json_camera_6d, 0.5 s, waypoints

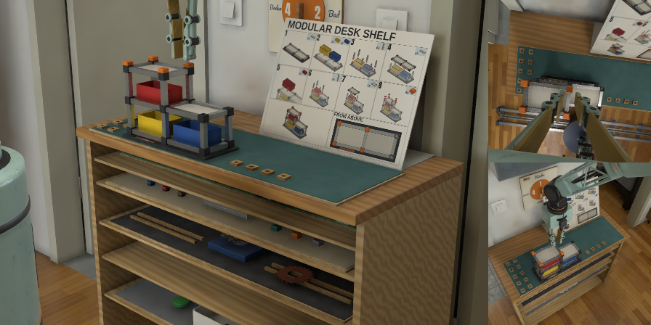R -142 -268 1812, 1 95 32, 73 22 -65, 28. Camera 558, -1 -95 -32
{"arm": {"position": [-0.142, -0.268, 1.812], "rotation": [0.688, -0.241, 0.685, 0.726, 0.216, -0.653], "gripper": 0.028}}

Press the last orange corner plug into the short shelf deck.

{"arm": {"position": [-0.203, -0.306, 1.713], "rotation": [0.687, -0.239, 0.686, 0.726, 0.212, -0.654], "gripper": 0.080}}
